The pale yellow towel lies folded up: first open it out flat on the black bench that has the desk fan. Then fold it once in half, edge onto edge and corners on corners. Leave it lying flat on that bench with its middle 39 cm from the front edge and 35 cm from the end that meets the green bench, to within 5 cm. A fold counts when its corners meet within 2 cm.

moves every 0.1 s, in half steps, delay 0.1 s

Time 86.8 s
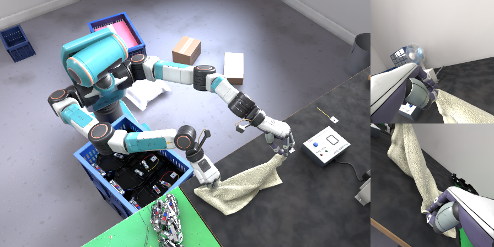C554 R518763372512599495559489420000t517544619i523558622m505555621r492528567l483530558e417735405 L579730384530584456414544524000t516457620i524442622m506443622r492472564l483469556e513735481

Rr500500496
Rl500501499
Rt500513494i498489497m500494498
R496500503r499500497
R492500510t500514494
R487500517m500493497
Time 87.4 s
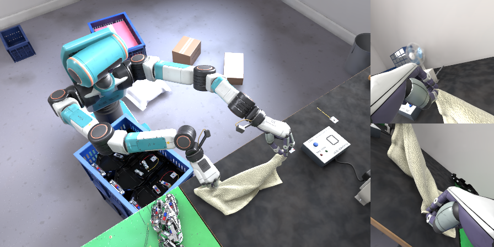C554 R518763373512599495559489420000t517544619i524557622m506554621r492528564l483531557e416735404 L579730384530584456413544524000t516457620i524442622m506443622r492472564l483469556e513735481

R482502522
R480502524500500500500t500512494i498490497m500494497r500501500e476490480
R480500522t499504498i499495499m500499499r500500503l500501504e476494482
R485500517500500500500t498494502i500502501m500505501r500501509l500501510e483498487
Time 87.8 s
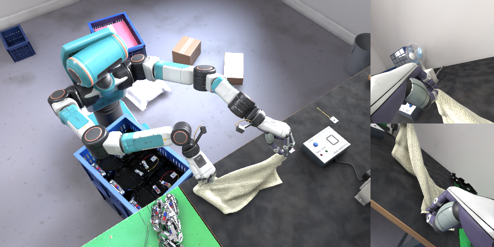C554 R514763378512599495559488420000t517544619i524557622m506555621r492529565l483531557e411734400 L579730384530584456413544524000t516457620i524442622m506443622r492472564l483469556e513735481

R493500507t498490503i500505501m500507502r500501507l500501509
R496498503t498489503m500507502
R498496500m500506502r500501503
R500494500502500502500t499494501m500505501r499501503l500501502
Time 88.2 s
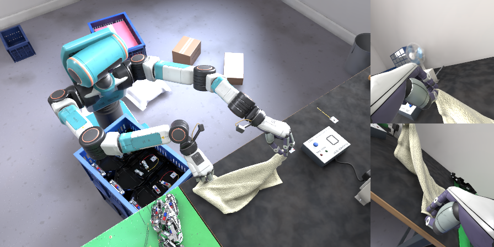C554 R513763379513599495559488420011t515535622i524562623m506561623r492530573l482532565e410734399 L579730384530584456414544524000t516457620i524442622m506443622r492472564l483469556e513735481

R502492500t499491500i500504500m500508500l500501502
R502490500505500503500t500490500i500507500m500511500r500501503l500501502
R502486500505500503500t500491500i500509500r500501503l500500502
R502486500505500503500t500495500m500504500
